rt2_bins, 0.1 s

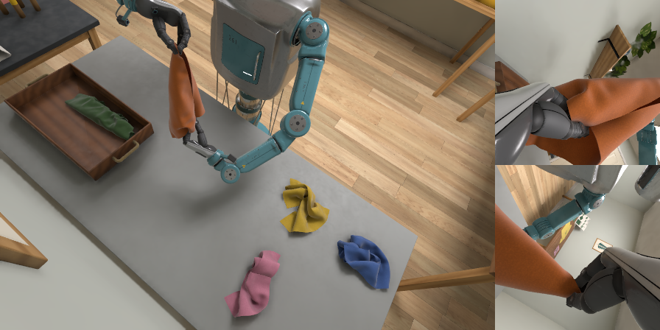R 510 61 1328, 47 82 -34, -87 50 0, 0, tips 12 38 125, 20 45 124, 4 47 125. L 509 83 1069, -58 -65 50, -75 66 0, 0, tips 15 -43 125, 23 -51 126, 5 -47 126. Base. Camera 895 493 1792, -44 -20 -87, -59 80 12

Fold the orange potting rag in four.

0 128 126 128 126 128 123 254 128 128 128 128 128 128 128 128 128 128 130 129 132 126 132 255 128 128 128 128 128 128 128 128 128 128 128 128
